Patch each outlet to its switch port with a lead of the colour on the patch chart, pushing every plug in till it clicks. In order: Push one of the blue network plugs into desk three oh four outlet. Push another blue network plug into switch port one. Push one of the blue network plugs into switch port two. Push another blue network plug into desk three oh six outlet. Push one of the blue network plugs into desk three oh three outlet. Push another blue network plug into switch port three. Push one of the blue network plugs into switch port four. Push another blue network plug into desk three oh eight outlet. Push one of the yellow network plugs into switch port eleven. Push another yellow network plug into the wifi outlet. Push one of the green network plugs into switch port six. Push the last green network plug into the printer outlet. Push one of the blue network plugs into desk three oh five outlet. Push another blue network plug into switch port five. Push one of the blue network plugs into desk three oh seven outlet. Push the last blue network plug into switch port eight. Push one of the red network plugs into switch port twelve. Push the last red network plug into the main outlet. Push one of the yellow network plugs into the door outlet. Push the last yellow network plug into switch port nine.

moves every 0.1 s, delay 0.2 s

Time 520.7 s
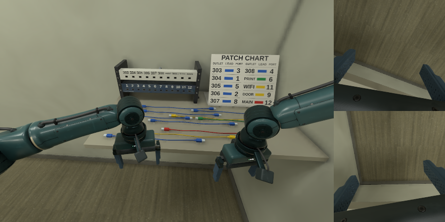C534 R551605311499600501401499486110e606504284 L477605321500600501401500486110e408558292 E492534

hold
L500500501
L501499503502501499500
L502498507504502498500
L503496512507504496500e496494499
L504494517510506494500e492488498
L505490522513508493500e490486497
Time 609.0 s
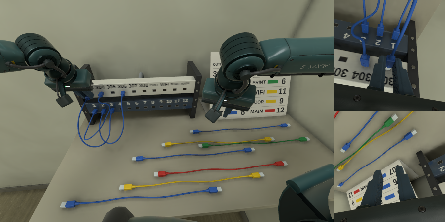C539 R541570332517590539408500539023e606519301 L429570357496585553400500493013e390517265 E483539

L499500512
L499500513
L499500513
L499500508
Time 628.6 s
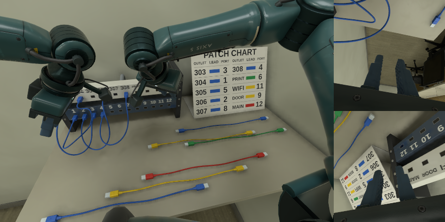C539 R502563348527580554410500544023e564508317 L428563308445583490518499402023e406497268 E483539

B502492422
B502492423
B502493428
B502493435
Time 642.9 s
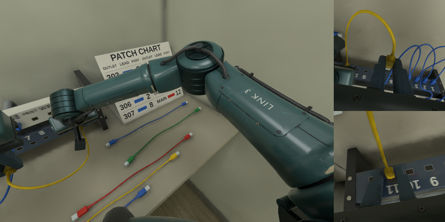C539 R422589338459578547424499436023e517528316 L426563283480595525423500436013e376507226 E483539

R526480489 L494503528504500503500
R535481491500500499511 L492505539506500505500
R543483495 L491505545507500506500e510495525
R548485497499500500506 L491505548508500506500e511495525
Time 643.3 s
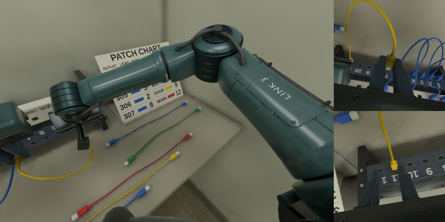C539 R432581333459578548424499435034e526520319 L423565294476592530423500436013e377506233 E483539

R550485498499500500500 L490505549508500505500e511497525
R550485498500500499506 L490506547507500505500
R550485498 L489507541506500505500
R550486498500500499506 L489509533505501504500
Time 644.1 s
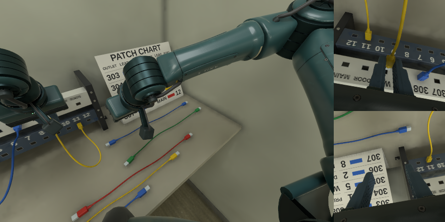C539 R473569330459577548424500435057e567511319 L416570324466584542423500437013e383507248 E483539

R534490499
R522493499
R511497500
R504499500500500500503
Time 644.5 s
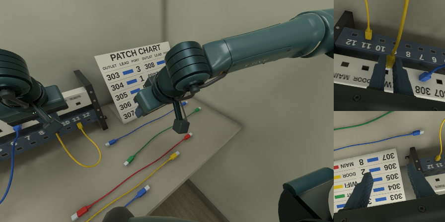C539 R487564330459578548424500435057e583511314 L415570324466584542422500437013e383508248 E483539

hold
hold
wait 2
L498499504499499500500
L497499507
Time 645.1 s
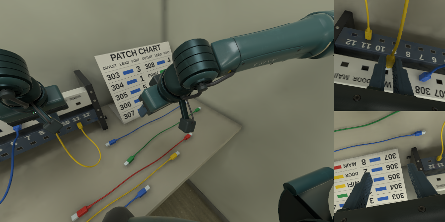C539 R488564330459578548424500435060e584511313 L415570324466584542423500437013e383508248 E483539

L496500508
L495500506
L495500505
L495500505
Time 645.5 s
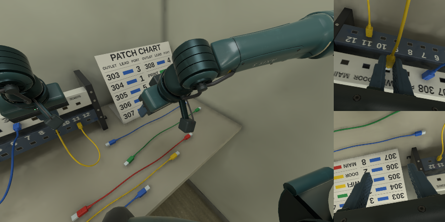C539 R488564330459578548424500435060e584511313 L414570327466584541423500436013e384508250 E483539

L495500506
L494500507
L494500507
L493500509
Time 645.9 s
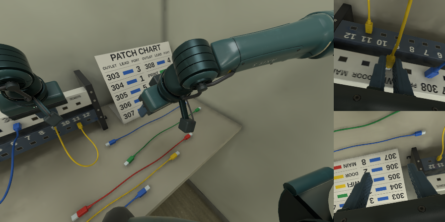C539 R488564330459578548424500435060e584511313 L412570329466585541423500436013e383509250 E483539

L492500510
L491500511
L492500511
L495500507
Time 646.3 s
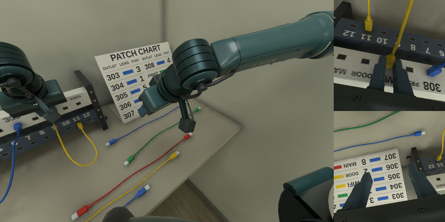C539 R488564330459577548424500435060e584511314 L410570331466585540423500436013e383509251 E483539

L498500503e501496498
L501500499
L502500498
hold
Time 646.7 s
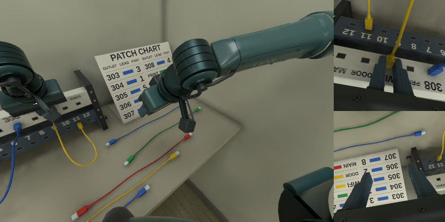C539 R488564330459578548424500435060e584511313 L410570331466585541423500436013e384508250 E483539

hold
R503502503500503500497 L502499499500500499510
R507505507499506499500 L502499498
R512509513499511499500 L503495496
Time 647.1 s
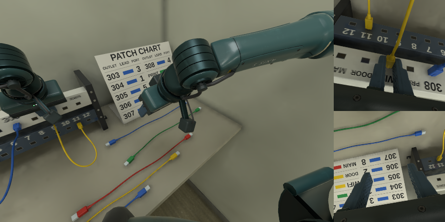C539 R489564330460578548423500436057e584511313 L411570330466584541423500436019e384508250 E483539

R516512519499515500495 L505492494
R519514522499517500500 L510487491500498500500
R520515523499518499497 L514485488500496500500
R520515523499519499500e497502503 L519489488500491501500
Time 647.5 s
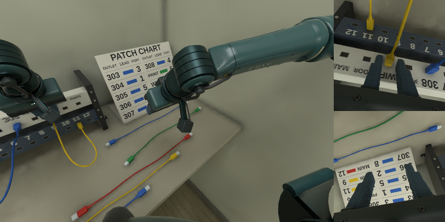C539 R495569337470579554412500452052e585514314 L413567328466584541424501435023e384507249 E483539

R520515523499519499497 L521498489500487501500
R521515524499519500500 L523504492500483501500
R521516524499518500496 L523508493501481501500
R521515523499518500500 L523509494501481502500
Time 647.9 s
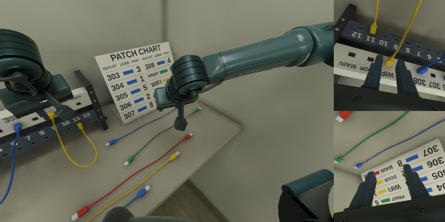C539 R503576347486580558403500477046e584516315 L422565323459584535436500423023e391502255 E483539

R520515523499519500497 L523509493501481502500
R520515523499519500500 L524509493500481502500
R520515523499518500497 L524509494500481501500e531498523
R520515523499518500500 L524509494501481501500
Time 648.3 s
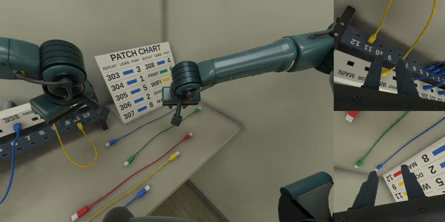C539 R512582357502581558400500504039e583519317 L431569321448583523460500409023e402501266 E483539

R520515523498519500497 L523508493501480502500
R520515523498519500500 L523509493500481502500
R520515524499518500497e493504504 L524510494500481501500
R520515524499518500500e493505504 L524509494500481501500
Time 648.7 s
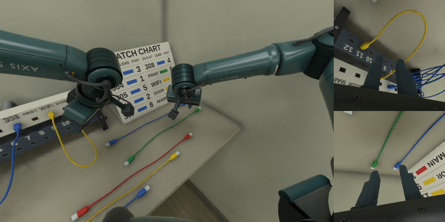C539 R520588366517583553405500531033e581523319 L441573318442581508487500401023e415502274 E483539

R520514523499518501496 L523509493500481502500
R520515523499519501500 L523509493500481502500
R520515523500519501497 L524509494500481501500
R519514523500518500500 L523509494500481501500
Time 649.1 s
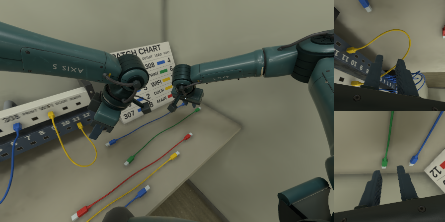C539 R529595376530584545416500555026e577526321 L451577315441580491515500401023e426505281 E483539

R518513521499516501500 L522511494500481501500
R514510516499512501500 L519513497500481502500
R509506510500508500500 L517516500499481502500
R504503504 L513520503499481501500
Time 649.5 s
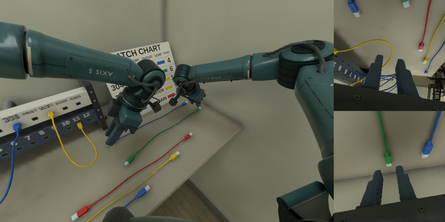C539 R536600385539585536431500573023e573530323 L460581313444579475541500409023e434511285 E483539

L510523506500481501500
L508524507500481501500
L509524507499481501500
L508523507499482501500
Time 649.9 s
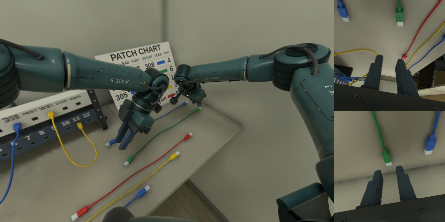C539 R537601386540585535434500575023e572531324 L465590315452578459565500424023e440521290 E483539

L507521507499483501500
L505516505500487500500
L504511503500492500500
L502505501500496500500
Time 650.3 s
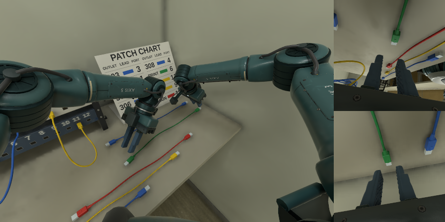C539 R537601385540585535434500575023e572531324 L468599318463576447581500442023e444532292 E483539

hold
hold
hold
R501504501 L500504499
R502509502500501501500 L500509497501501500500
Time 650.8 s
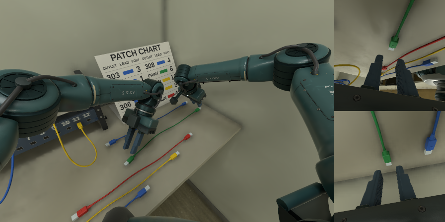C539 R537601386540585535434500575023e572531324 L468600318465576446583500445023e444533292 E483539

R503516502 L499516495
R504520502 L498520495e499505500
R503519502 L498520496
R501516501 L500516498500501500500
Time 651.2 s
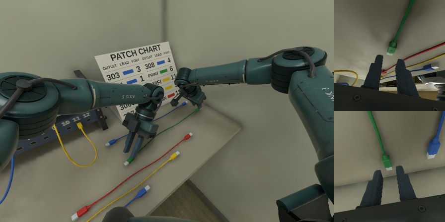C539 R538607386540585535434500575023e572534324 L468606316464577447583500444023e443535292 E483539

R500510500 L500510499
R500505500 L500505500
R500502500
hold
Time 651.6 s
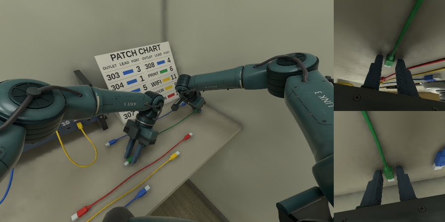C539 R539611387540585535434500575023e571536325 L468610316464577447582500443023e444537292 E483539

R500502500500501500483 L500500500500500500484
hold
hold
hold
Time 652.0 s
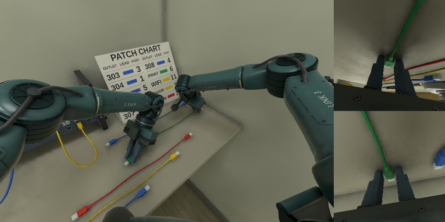C539 R539611387540585535435500576013e571536325 L468611316464577447583500444013e444537293 E483539

R500501500
R500498500 L500496501
R500492500 L500491501
R499484499500498500500 L499484502500503500500
R498480497500497500500 L498480503500507500500
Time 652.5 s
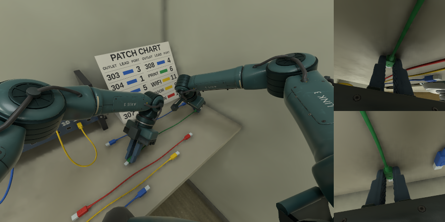C539 R539610386540585535435500576013e571536324 L468609316464577447583500443013e444536292 E483539

R497479495500495500500 L497480505500512500500
R495482493500494500500 L495482507500516500500
R494483493500493500500 L495483508500518500500
R494484492500493500500 L495484509500519500500
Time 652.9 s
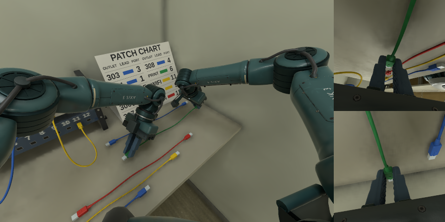C539 R538603385538585537431500572013e575531323 L467602317458577452575500434013e444530292 E483539

R494484492500493500500 L495484509500520500500
R494484492500493500500 L494485508499520500500
R494484492499492500500 L494484508500519500500
R494484492499492500500 L494484509500519500500
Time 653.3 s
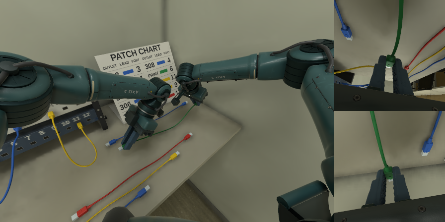C539 R535596382534585541424499565013e578528321 L465595321446577466553500415013e445524290 E483539

R493484492500492500500 L495484509500519500500
R493484492500493500500 L494485509500519500500
R494484492500493500500e505489495 L494485509500519500500
R494484492500493500500 L494485509500519500500
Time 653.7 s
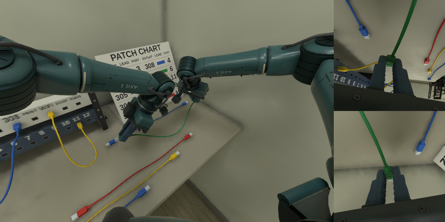C539 R532589378529585544417499555013e581524320 L462588325438577482528500404013e443518288 E483539

R494485492500492500500 L495484508500520500500e494480492
R493485492499492500500 L495484509500520500500
R492486492499493500500 L497486509500519500500
R490487491500493500500 L498488509500519500500
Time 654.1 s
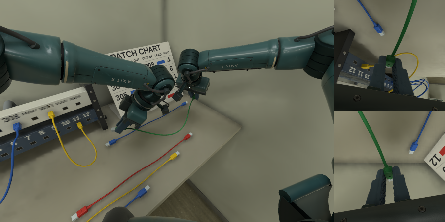C539 R530583375524585547411500546013e583521317 L460582328436577501500501400013e440510285 E483539

R488490491500493500500 L500489510500519500500
R488490490500492500500 L502490510500519500500
R487490490500492500500 L502491511500519500500
R487490490500492500500 L501491511500519500500
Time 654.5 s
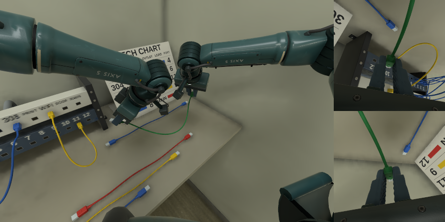C539 R525577371519585549407500536013e584518317 L460577332438576518472501404013e436505283 E483539

R487490491500493500500 L501490510500520500500
R487490491500493500500 L502490510500520500500
R487490490500492501500 L502490510500519499500
R487490490499492501500 L501490511500519499500
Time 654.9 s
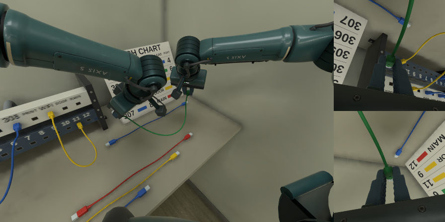C539 R520573367513585551403499526013e583517316 L460573337446576535446501416013e431501280 E483539

R488490490499493500500 L501490511500520500500
R487490490500493500500 L502491510500520500500
R487490490500492500500 L502491510500519500500
R488490491500492500500 L501490510500519500500
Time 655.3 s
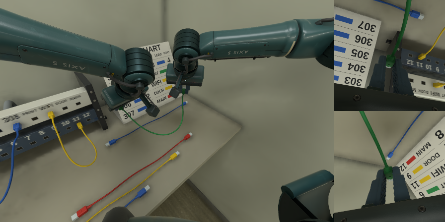C539 R515569363507585552401499515013e583515315 L461568341458576549425501434013e424499277 E483539

R488491491500493500500 L501490510500518500500
R488492492500493500500 L501491509500517500500
R491493493500495500500 L501494507500513499500e488499494
R494495496500497500500 L501496505500509499500
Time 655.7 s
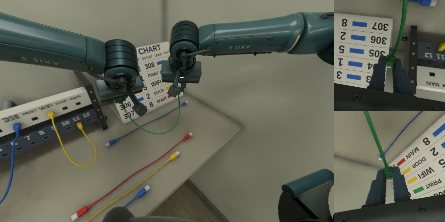C539 R509565359501585552400499504013e582513315 L462564345472576559410500457013e416499273 E483539

L501498503500505500500
R499499500500499500500
hold
hold
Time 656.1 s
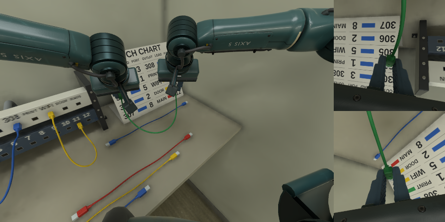C539 R507563358499585552400499500013e581513315 L462563347479576562405501467013e414499272 E483539

B500500501
B499500507
B498500519
B497500534
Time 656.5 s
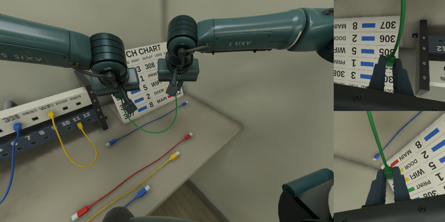C539 R507563358499585552400499499013e581513315 L462563347479576561405501467013e414499272 E483539

B495499547
B494499558
B493499567
B493499573
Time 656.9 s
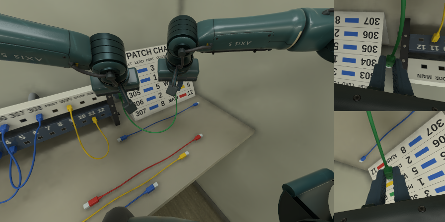C539 R507563358499585552400499499013e581513315 L462563347479576561405501467013e414499272 E483539

B492499577
B492499578
B492499576
B493499571
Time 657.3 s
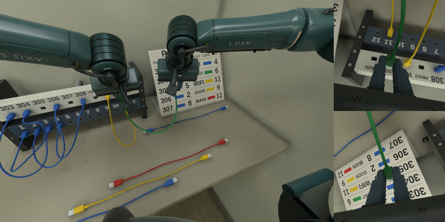C539 R507563358499585552400499499013e581513315 L462563347479576562405501467013e414499272 E483539

B493499564
B494499555
B496499543
B497499530
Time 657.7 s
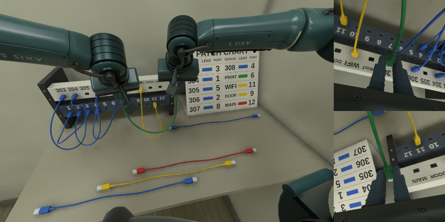C539 R507563358499585552400499499013e581513315 L462563347480576562405501467013e414499272 E483539

B499500516
hold
hold
hold
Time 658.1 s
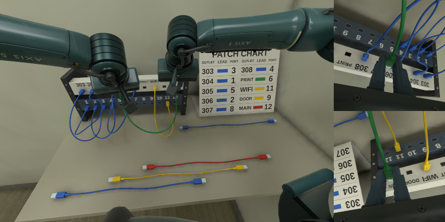C539 R507563358499585553400499499013e581513315 L462563347479576562405501467013e414499272 E483539

hold
hold
R498501500500499500500 L498501502500503500500
R496502500500498500500 L496501504500506500500
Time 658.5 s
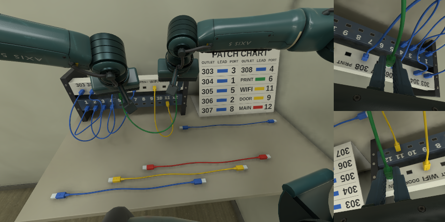C539 R507563358499585552400499499013e581513315 L462563347479576561406501467013e414499272 E483539

R493503500500496500500 L493503507500510500500
R491503499500495500500 L492505509500514500500
R491503499500495500500 L491513510500514500500
R493503499500496500500 L493522510500511500500
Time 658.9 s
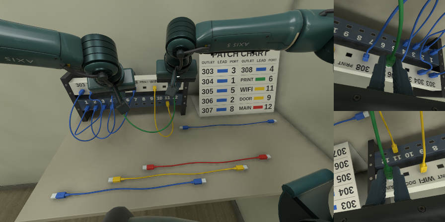C539 R505564358496585552400499494013e580513316 L460564350488576564402500480013e409502271 E483539

R496502500 L496532509500506500500
R499501500499499500500 L499538508
L503538509
R500500500 L505534511
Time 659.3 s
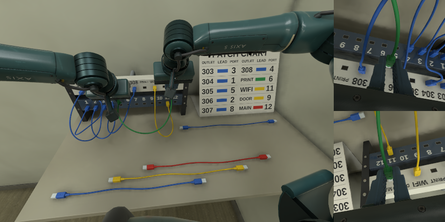C539 R503565357494585552400499491013e580513316 L458576353494576565400500491013e405509274 E483539

L505527515
L504521516
L503513514
L500508509
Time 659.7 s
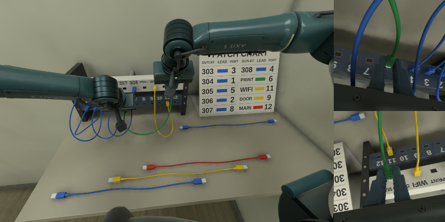C539 R503565357494585552400499491013e580513316 L459588359494576565400500491013e409517280 E483539

L500503505
hold
L500500500
hold
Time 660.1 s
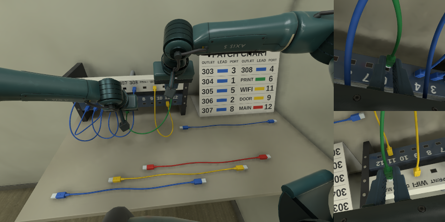C539 R503565357494585552400499491013e580513316 L459590362494576565400500491013e411519281 E483539

hold
L499499505500501500500
L499499509
L499499510
L499500508
L499500508e505499502
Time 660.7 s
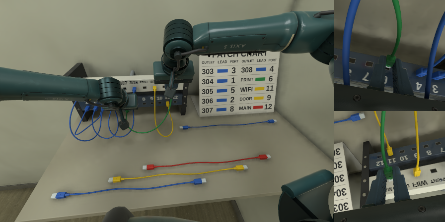C539 R503565357494585552400499491013e580513316 L459590364495576565400500491013e411520282 E483539

L500500508
L500499509
L499500510
L499500512
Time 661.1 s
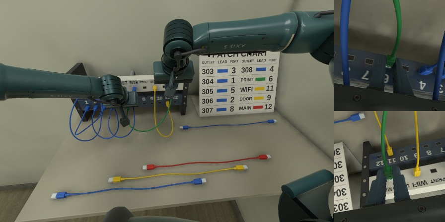C539 R503565358494585552400499491013e580513316 L459590367495576564400500491013e413520283 E483539

L498500513
L498500513
L499500508
L499500502
